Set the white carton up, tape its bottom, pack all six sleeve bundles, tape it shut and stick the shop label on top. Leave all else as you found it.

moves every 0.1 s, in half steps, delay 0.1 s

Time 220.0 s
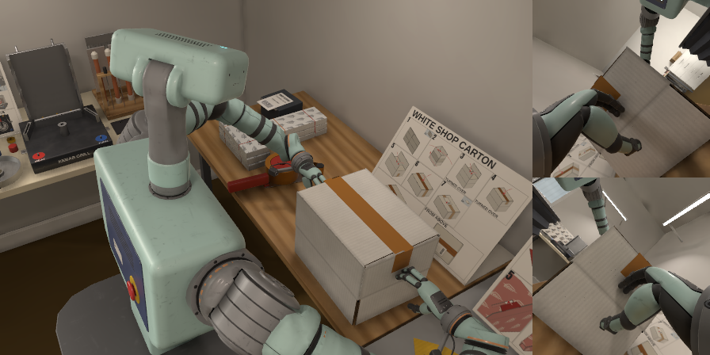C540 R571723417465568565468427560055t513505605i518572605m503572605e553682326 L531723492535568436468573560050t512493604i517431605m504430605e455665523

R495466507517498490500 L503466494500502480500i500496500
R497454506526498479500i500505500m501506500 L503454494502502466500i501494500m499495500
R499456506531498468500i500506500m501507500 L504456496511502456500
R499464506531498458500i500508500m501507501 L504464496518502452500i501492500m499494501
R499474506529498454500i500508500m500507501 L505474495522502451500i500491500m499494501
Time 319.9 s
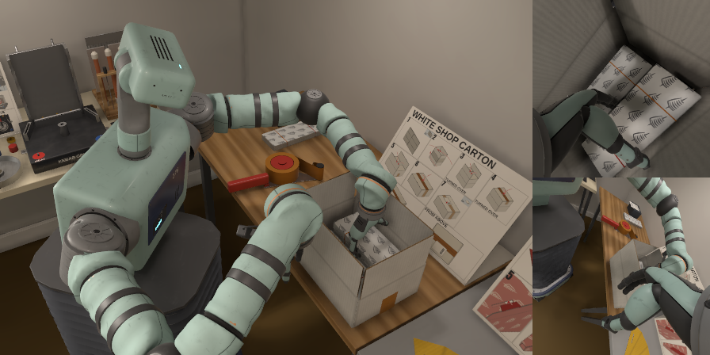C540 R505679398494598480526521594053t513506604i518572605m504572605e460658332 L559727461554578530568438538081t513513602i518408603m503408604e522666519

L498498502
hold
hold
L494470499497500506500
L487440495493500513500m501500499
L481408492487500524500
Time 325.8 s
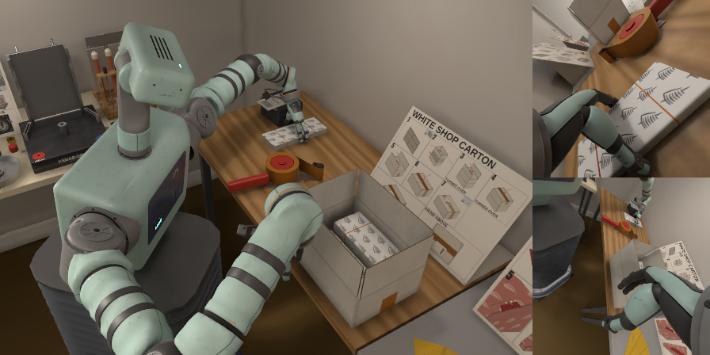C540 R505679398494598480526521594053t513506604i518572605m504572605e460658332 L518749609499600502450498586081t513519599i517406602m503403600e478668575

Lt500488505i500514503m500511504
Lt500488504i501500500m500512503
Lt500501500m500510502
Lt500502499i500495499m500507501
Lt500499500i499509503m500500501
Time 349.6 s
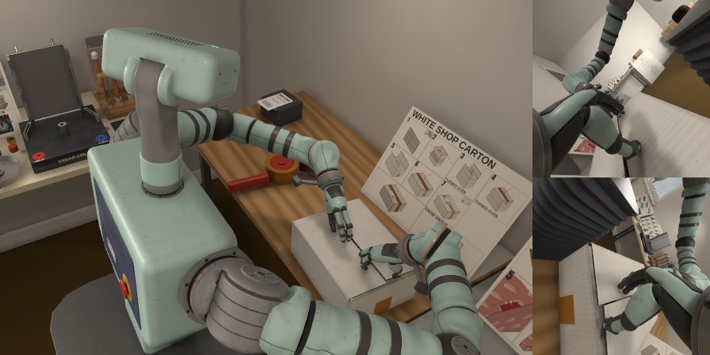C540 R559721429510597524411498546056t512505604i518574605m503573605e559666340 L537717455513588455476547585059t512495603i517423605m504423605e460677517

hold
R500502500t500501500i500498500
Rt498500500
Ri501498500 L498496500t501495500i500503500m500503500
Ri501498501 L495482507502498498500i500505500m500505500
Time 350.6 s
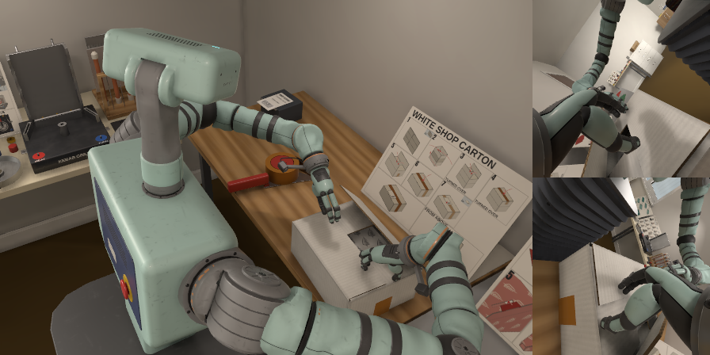C540 R558721429509597524411496546055t513506604i517573606m503573605e559667340 L528711471529590469476538589044t513486604i517431605m504429605e443670525

L437496602525490473500t500504501m500502500
L437500600525490473500
L437508600527490475500
L439514600527488475500
L441526596525488473500
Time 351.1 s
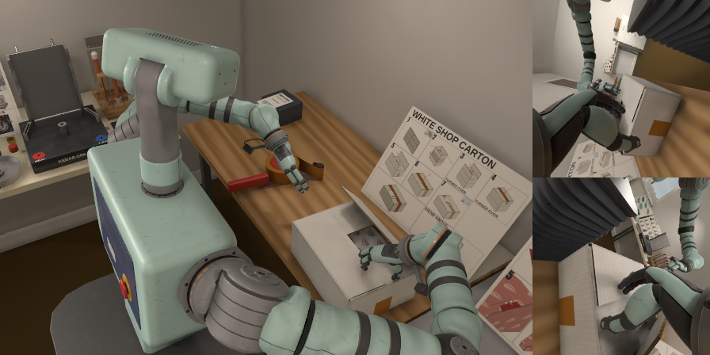C540 R558721429509597524412497547055t513506604i518573605m503573605e559667340 L512712500554584495475522594046t513490605i517432605m504431605e414662528

L442536593525490475500
L443540595525490475500
L443542595525488473500
L443542595525488475500
L444540591525490477500
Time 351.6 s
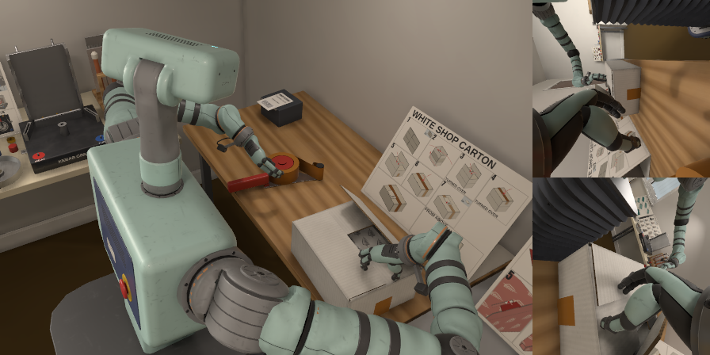C540 R558721429509597524412497547054t513506604i518572605m503573605e559667340 L496723528572567519469507595046t513490605i517432605m504431605e396665522

L456532572520490480500
L469522548514492484500
L485512524
L497502506504498498500
hold
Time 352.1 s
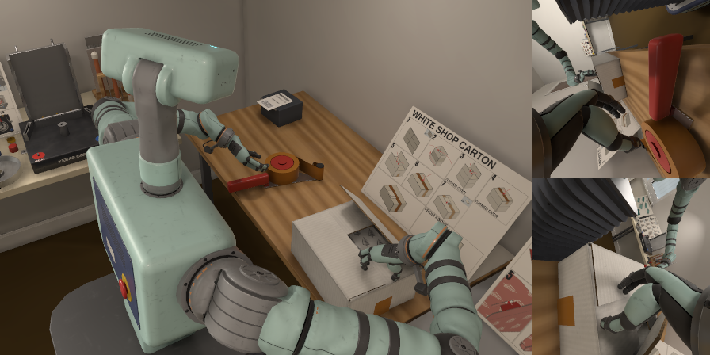C540 R558721429509597524412497547054t513506604i518572605m503573605e559667340 L489728541578555529465500594046t513490605i517432605m504431605e391672518

hold
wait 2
L502496496
L504496496
hold
hold
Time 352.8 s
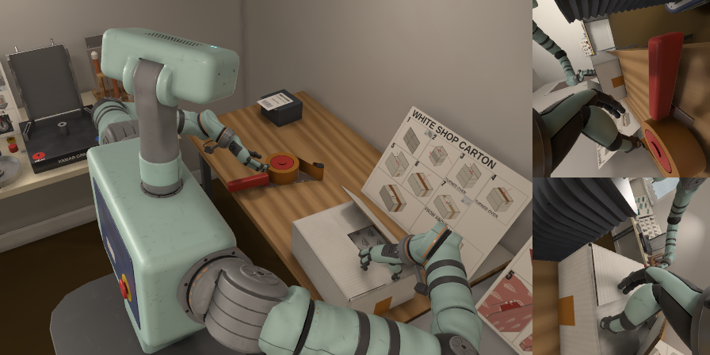C540 R558721429509597524412497546054t513506604i518572605m503573605e559667340 L490728541578555530464500593046t513490605i517432605m504431605e391672518

hold
R498502496498510498500i500498500 L507488493498500504500
R495502493498524496500 L519480490497500510500
R493500489495538493500 L532470484496500515500
R490500487493548493500i501500501 L542462479494500519500
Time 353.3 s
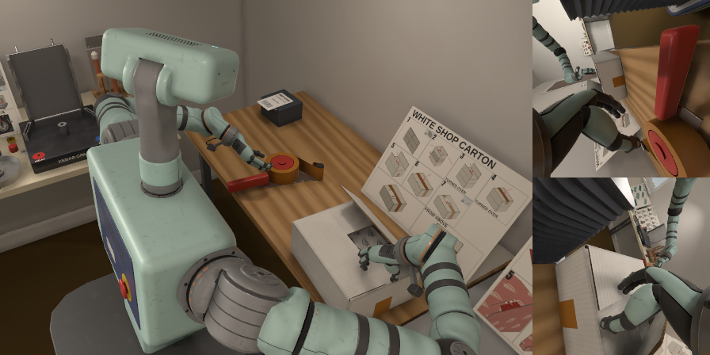C540 R557721428513597521418499557054t513506604i517571605m503573605e559667338 L493726539575559529464500593046t513490605i517432605m504431605e393669519

R488500487493550493500i501500501e493500471 L546458477494502521500
R489500489495546495500e493502479 L549456472494502521500
R493500493498532496500i502501500 L559454457494500521500e553470522
R495502495498518498500 L571452439492500521500e563480521
R500502496498508498500i502502500 L580452428492500521500
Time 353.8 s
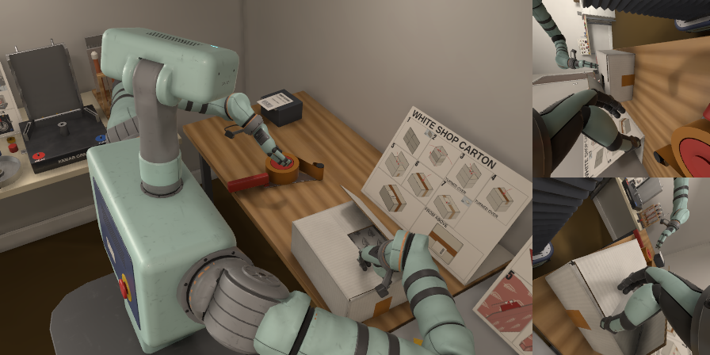C540 R555720425524597510445505584054t513506604i517571606m503573605e557666331 L507715530562574525465498594046t513490605i517432605m504431605e405659526

L583452422494500521500
Ri502502500 L585450418494500521500
L585450420492500521500
L585450420492500521500
Ri502502500 L585450420494500519500
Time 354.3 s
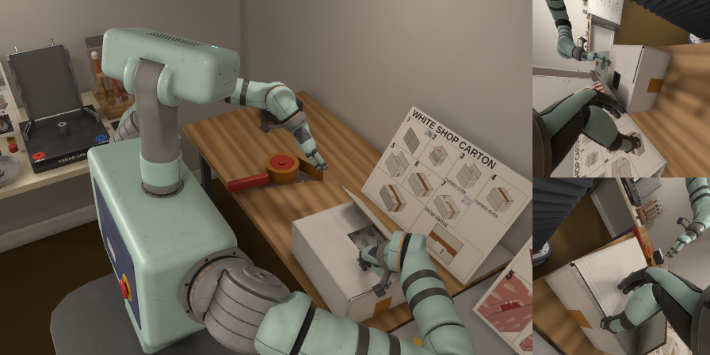C540 R555720425525597509447505585054t513505604i518572605m503573605e557666331 L532703507544588519466496594046t513490605i517432605m504431605e436655530

L583454418494500519500
L579460414494500521500
L570474413494502519500
L558490415494500519500
L537514439495500513500
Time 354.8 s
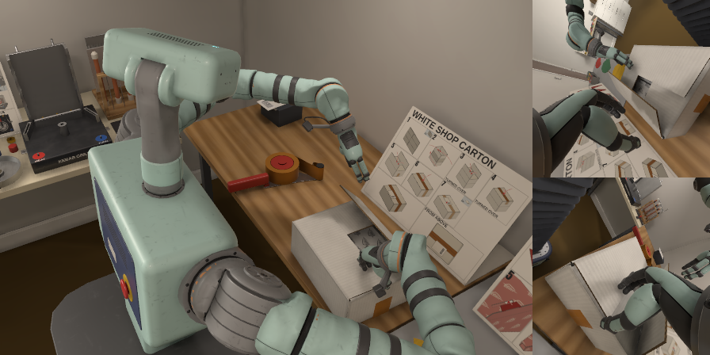C540 R555720425524597509447505585055t513505604i518573605m503573605e557666331 L553695484526596514467495594046t513490605i517432605m504431605e466652520

L516534466497500506500
L496546484
L483548492500502500500
L473546489502504500500
L468542486504506500500
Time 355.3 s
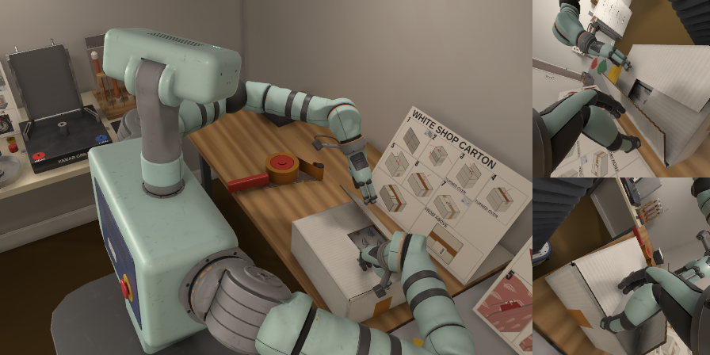C540 R555720425525597509447505585055t513505604i518573605m503573605e557666330 L552708478522597513469494595046t513490605i517432605m504431605e469658518

L470544485506506501500
L477548489506506501500i501499500
L485542494504506502500
L491532495502506502500
Ri501501501 L494516497
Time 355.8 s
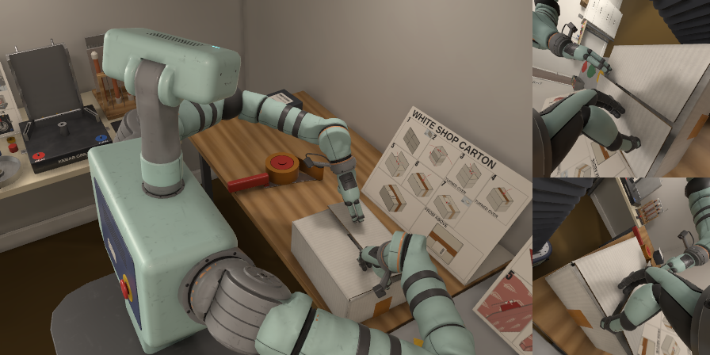C540 R555720425524597509447505585055t513505604i518573605m503573605e557666331 L548719475523596516474490596046t513490605i517432605m504431605e467663518

hold
Li502498501
Ri501501500 L498500500
hold
R500502502498492498500 Li502498500
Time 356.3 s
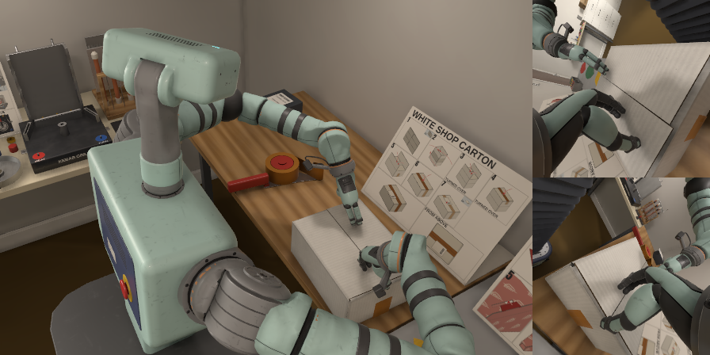C540 R555720425524597509447505585055t513505604i518572606m503573605e557666331 L547719475523596516474490596046t513490605i518432606m504431605e467663518

R503502506498480498500
R505502509498468498500
R507502511498458498500
R508502513498454498500
R508502515498454498500i502503499 Li501497500
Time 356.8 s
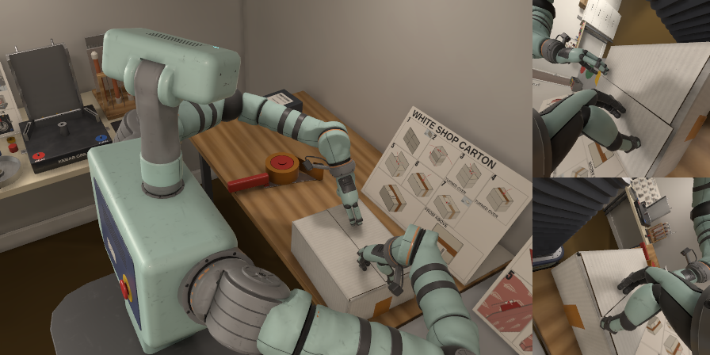C540 R556720427521596516424506564054t513505604i518571606m503573605e559664336 L547719475523596516474490596046t513490605i518432605m504431605e467663518

R508502513500458500500
R507502511502466502500
R505504507503478506500i501503500 L498500500
R504506504503488508500i500503500
R502506502505494507500
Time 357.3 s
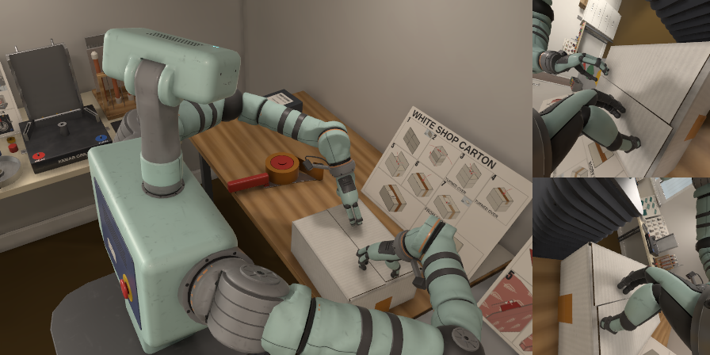C540 R558720430511597523409501541054t513505604i519572605m503573605e560665343 L547719475523596516474490596046t513490605i518431605m504431605e467663518

R502506502505498505500 Li500498500
Ri500503501
R498502502500500500500i499503501
Rt500501500i499502501
hold
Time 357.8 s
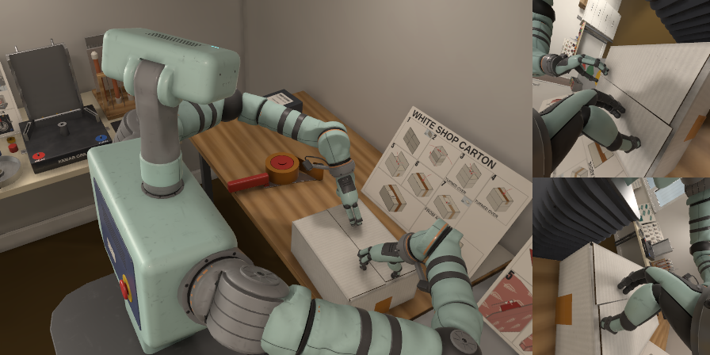C540 R558721430507597525409497540055t513505604i518573605m503573605e560666343 L547720475523596516474490596046t513490605i518432605m504431605e467663518

L498496502
L493482507502500498500
L484466518501500494500
Rt500501501 L459464543502498486500i500501500
L433472568503498477500
R498504504 L419482586505498473500
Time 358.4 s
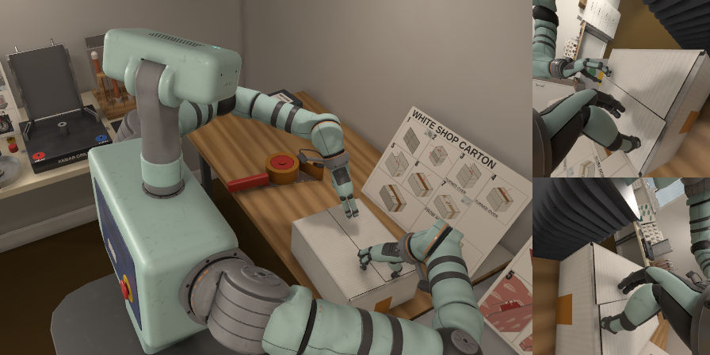C540 R558721430508597525409497540054t513506604i518573606m503573605e560666343 L541714482530594518473490596047t513490605i518430605m504431605e453659525

Rt500502500i500503499 L414488593505498471500
Rt500510500i500497500m500497500 L414494593505498471500i500501500
Rt501520498i500490500m500494500 L416500592505498471500
Rt501528495i500484499m500491499 L418516590505498471500
Rt501524496i500486499m500494499 L418530588505498471500
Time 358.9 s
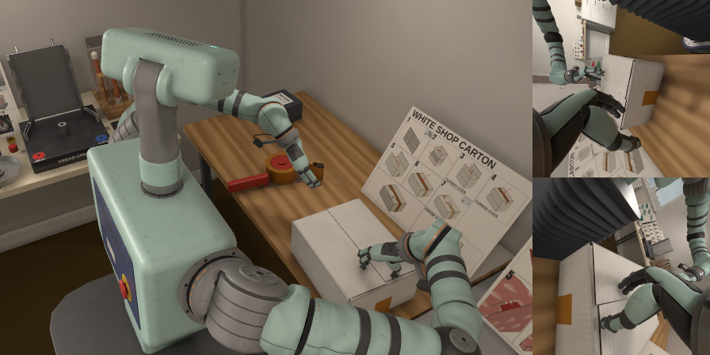C540 R558721430508597525409498541053t513506605i518573606m503570605e560666343 L521711505552583522469494595047t513490605i518431605m504431605e424656530

Rt501512498i500494499m500499499 L418540588507496473500
Rt500494501i500499500m500503500 L420548588507496473500
Rt500488503i500503501m500505501 L424550587505498473500
Rt500486503i500505501m500504501 L425546583505498473500
Rt500488502i500506501m500503501 L437538568505496477500
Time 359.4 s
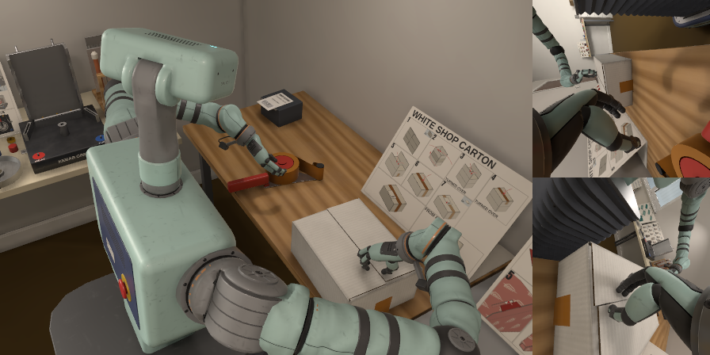C540 R557721430508597525409497540029t513524603i517563605m503567605e560666343 L499722529571566527466498594047t513490605i518431605m504431605e398662523

Rt500490501i500506500m500502500 L455528548504496483500
Rt500492500i500506500m500502500 L477514525503498490500
Rt501493500i500506500
Rt501493500 L500498498500498500500
Rt501494500i500504500m500501500
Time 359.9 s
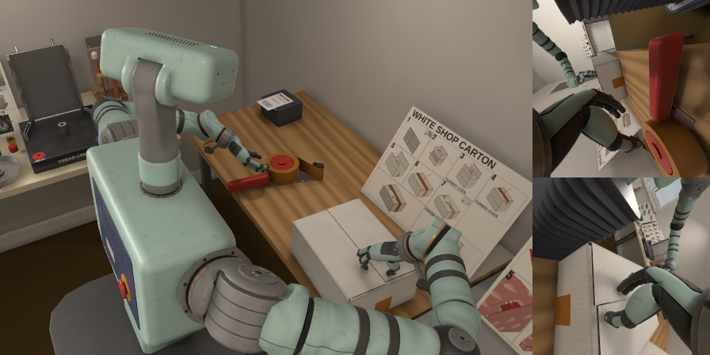C540 R558721430508597525409497540042t512514604i517567605m503571605e560666343 L489728540578555529465500594047t513490605i518431605m504431605e391672518

hold
Rt501495501 L500500498t500498500i500503500m500503500
Ri501504500 L500522498t500495500i500505500m500505500
L502546498500498500500
L502562498500496500500t500498500i500502500m500501500
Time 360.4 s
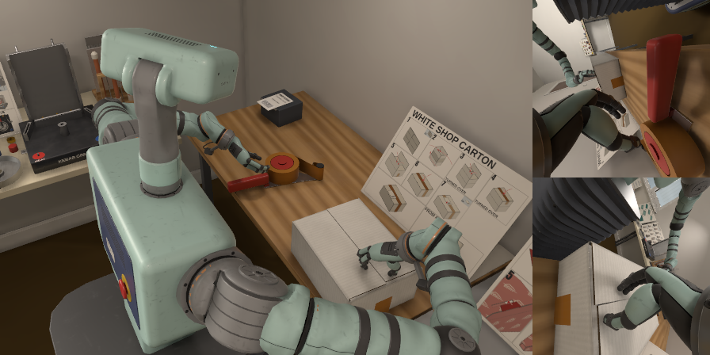C540 R558720430508597525409497540047t512512604i517569605m503572605e560666343 L489732540578555530464501593041t513488605i518435605m504435605e392676517

L502566498t500488498i499508499m500504499
L500550496502498502500t500496499i500502500m500501500
L500526496t499500500i500499500
Rt501495500 L500510496t500505501
L500502498
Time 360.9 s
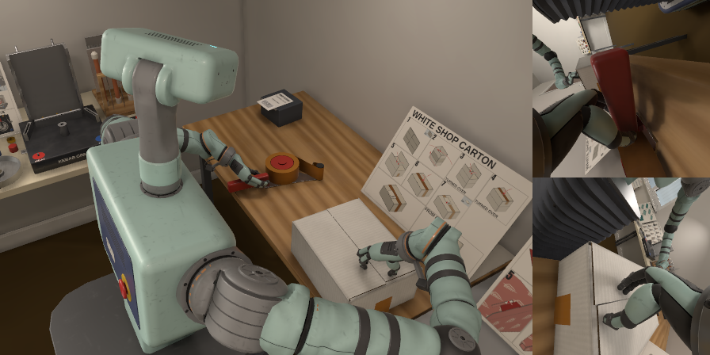C540 R558720430508597525409498540047t512512605i518570605m503572605e560666343 L490746540577555531462500593033t513482604i518438605m504437605e395684515

hold
hold
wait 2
L500496498t500493499i500505500m500505500
hold
Lm500505500
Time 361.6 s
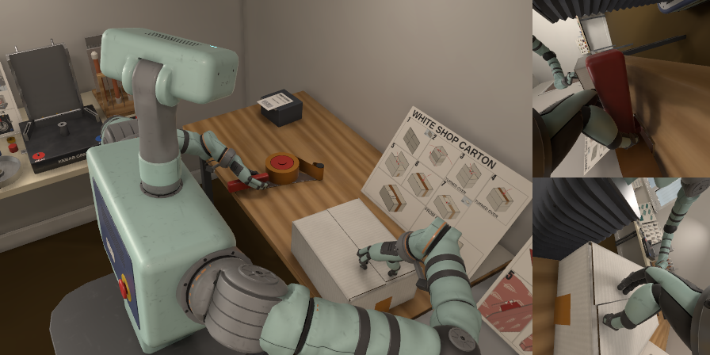C540 R558720430508597525409497540047t512511604i518570605m503572605e560666343 L490746540577555532462500593031t513482605i518438605m504439605e395684515

Lt500496500i500504500m500505500
Li500504500m500505500
Lt500502500i500504500m500505500
Li500504500m500505500
Li500504500m499500500
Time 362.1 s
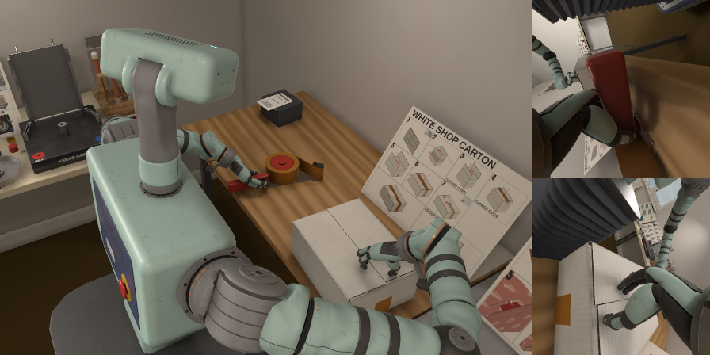C540 R558720430508597525409497540047t512511604i518570605m503572605e560666343 L490746540577555532462500593022t513479604i518445605m504446605e395684515

Li500504500m500499500
Li500505500
Lt500493499i500504499m500504499
Lt502478494i499513495m500509497
Lt504465485i499520489m500513494
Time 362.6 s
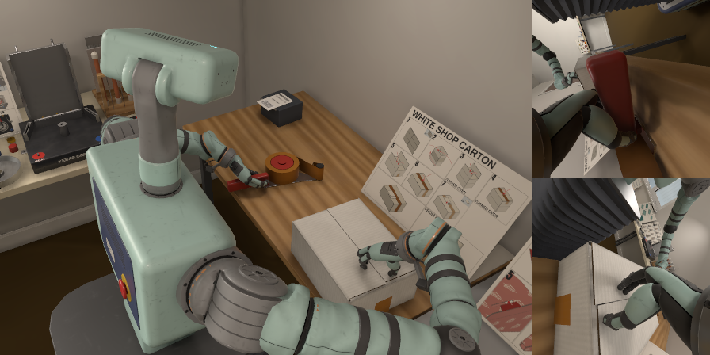C540 R558720430508597525409497540047t512511604i518570605m503572605e560666343 L490746540577555532462500593019t513480604i518449605m504447605e395684515

Lt505463482i499523488m501512494
Lt505463482i500524488m501514494
hold
hold
hold
hold
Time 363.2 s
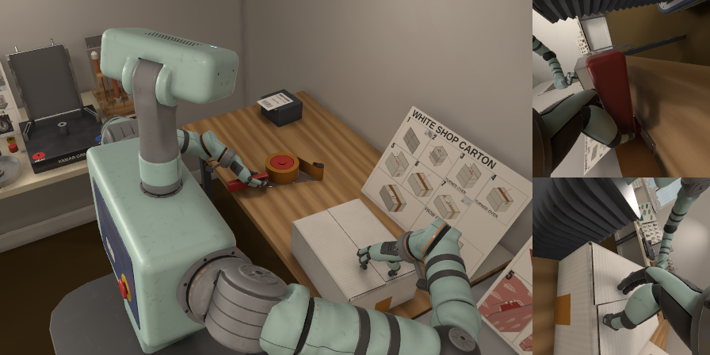C540 R558720430508597525409497540047t512511604i518570605m503572605e560666343 L490746540577555532462500593016t513477604i517449605m504449605e395684515

L500480498
L500462498
L503446494506506501500
L509434489512514503500
L516424480523522503500t498463482m500510495
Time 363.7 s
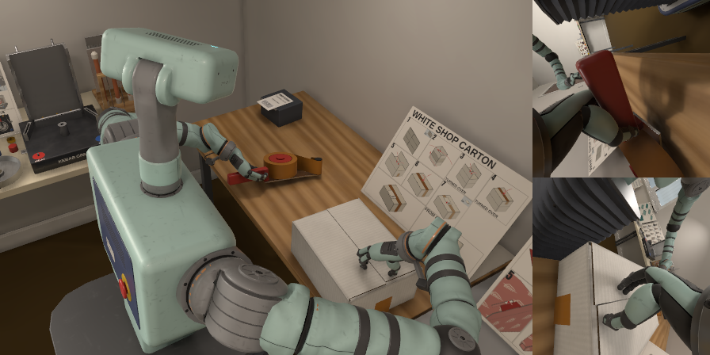C540 R558720430508597525409498540047t512511604i518570605m503572605e560666343 L490736539578555530467495594014t520477604i516449605m504452604e393675518

L521418473531530504500
L525424469537538506500t494464481
L528432466543544507500
L532436464547546507500
L532436464547546507500t493464481i500525487
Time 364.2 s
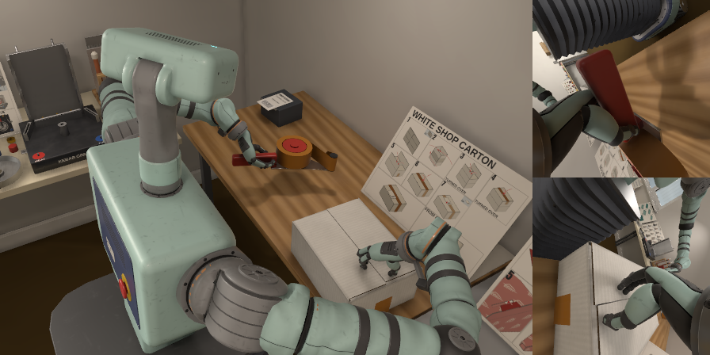C540 R558720430508597525409498540047t512511604i518570605m503572605e560666343 L498717531583552520503460591014t520477604i516449605m504451605e399656524

L532436464545548509500
L530436464545548509500
L532436464545546507500
L532436462545546507500t500465482i498524488m500515492
L532436462545546507500
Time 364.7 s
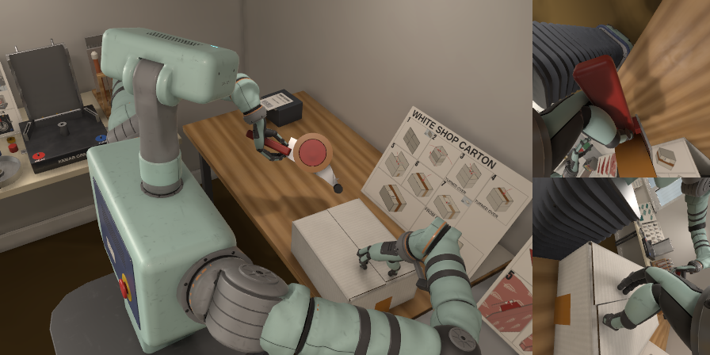C540 R558720430508597525409498540047t512511604i518570605m503572605e560666343 L506701521584554505543428555015t506475603i519450605m505445606e409647528

L534436462545546507500t508468484m499520490
L534436462545546509500
L534436462545546509500t517470487i498520490m496522489
L534436462545546507500t520471487m494523488
L534436460543546507500t523472487i498518490
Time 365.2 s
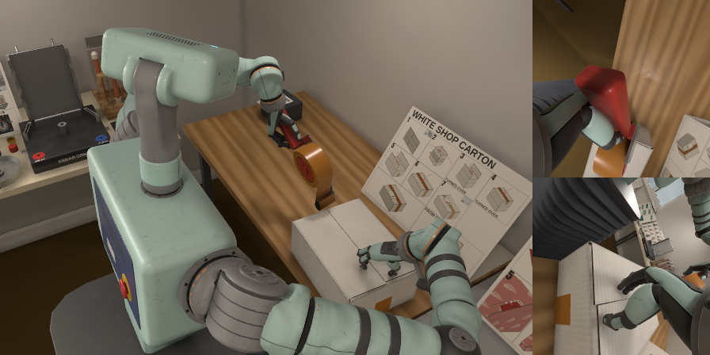C540 R558720430508597525409498540047t512511604i518570605m503572605e560666343 L514686512579561495561421502010t496471600i518453604m507444607e422643530

L534438460543546509500t524469485m499523488
L534436460543546509500
L534436460543546507500t519465483m501520490
L534438460543544507500
L533444456541540507500i498523489m501516492
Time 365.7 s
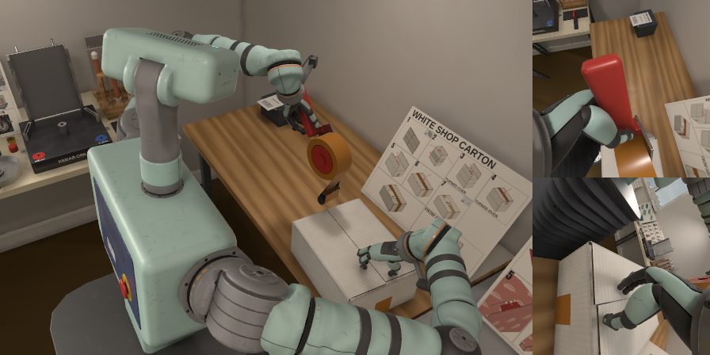C540 R558720430508597525409498540047t512511604i518570605m503572605e560666343 L524668501569572491553441439016t512478604i518450605m503449605e445629527

L534452448535534508500
L535466439529526507500t507463481m501513494
L536480433523518505500
L538492425517510506500
L537502419513504505500
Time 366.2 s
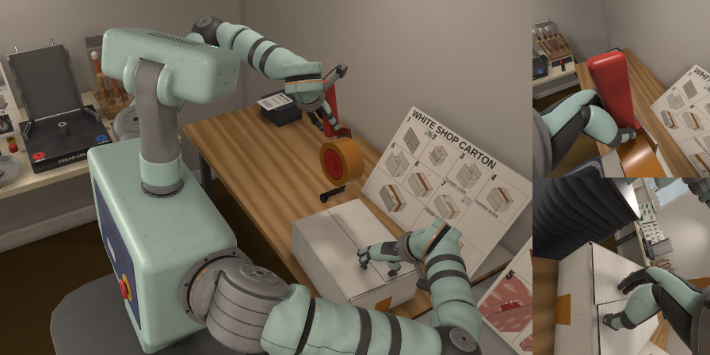C540 R558720430508597525409498540047t512511604i518570605m503572605e560666343 L534662484561579497541465415016t514478604i518450605m502450605e465617515

L535506419508502503500
L533508424506500503500e569486436
L530508430506500503500e559484435
L525508441504500502500
L518510452502500500500
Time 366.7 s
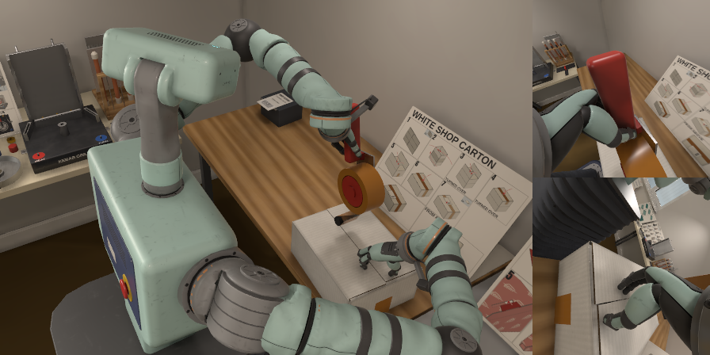C540 R558721430508597525409497540048t512511604i517571605m503572605e560666343 L542665466558581503541474413016t514478604i518450605m502450605e480613501

L514510462502500500500
L509512473
L506510481t505463481
L505510487498502500500
L501512494
